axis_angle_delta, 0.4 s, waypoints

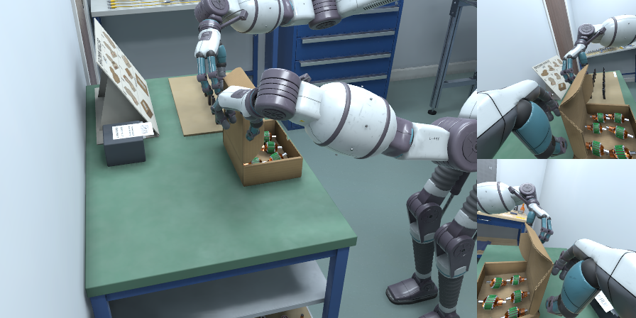R 831 -146 1068, -9 37 -92, 58 77 25, 46, tips 21 25 153, 34 91 155, 9 91 154. L 832 97 1067, -10 -37 -92, -58 77 -25, 45, tips 21 -25 153, 34 -91 155, 9 -91 154. Base. Camera 1107 1102 1656, -22 -81 -55, -96 26 0

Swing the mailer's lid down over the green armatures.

right position: -1.0 0.9 -0.1; rotation: 0.54 -0.25 -0.80 1.2; gripper: 4.4; thumb: 0.0 0.2 0.0; index: 0.0 -0.1 0.0; middle: 0.0 -0.1 0.1
left position: -1.0 -0.9 0.0; rotation: -0.78 -0.31 0.54 1.8; gripper: 4.3; thumb: 0.0 -0.1 0.0; index: 0.0 0.2 0.0; middle: 0.0 0.2 0.0
base: 0.0 0.0 0.0
